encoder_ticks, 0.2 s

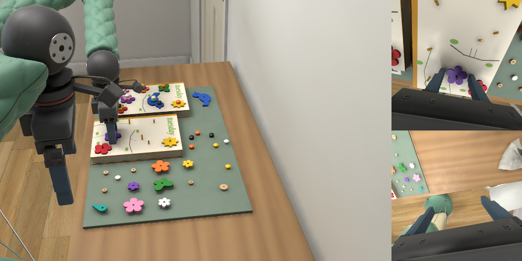R joints 148 79 -111 120 -61 115 -134, 494 -474 342, 0 0 -100, 0 -100 0, 110. L joints 110 37 -106 130 100 -77 86, 546 52 48, 0 0 -100, -7 -100 0, 55. Torso joints 446. Camera 595 -1037 775, 14 82 -56, 98 -18 -1
3733,2947,788,3417,1351,3359,521,110,3303,2473,843,3530,3184,1169,3022,55,446

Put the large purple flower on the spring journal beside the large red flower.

3732,2947,788,3417,1351,3359,521,110,3303,2473,843,3529,3184,1169,3022,61,446
